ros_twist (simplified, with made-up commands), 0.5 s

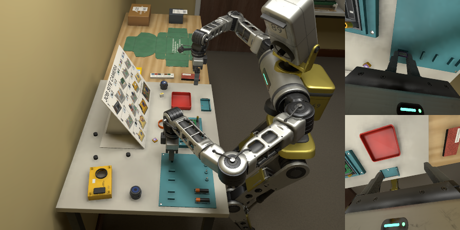R 362 -270 124, 1 0 -100, 1 -100 0, 110. L 467 173 32, 0 0 -100, 0 100 0, 23. Base. Camera 476 947 942, 0 -75 -67, -100 -3 4

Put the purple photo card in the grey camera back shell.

right_twist: {linear: {x: 0.000, y: 0.000, z: 0.000}, angular: {x: 0.00, y: 0.00, z: 0.00}}
right_gripper: {position: 0.110}
left_twist: {linear: {x: -0.012, y: -0.021, z: 0.079}, angular: {x: 0.00, y: 0.00, z: 0.44}}
left_gripper: {position: 0.000}
cmd_vel: {linear: {x: 0.000, y: 0.000}, angular: {z: 0.000}}
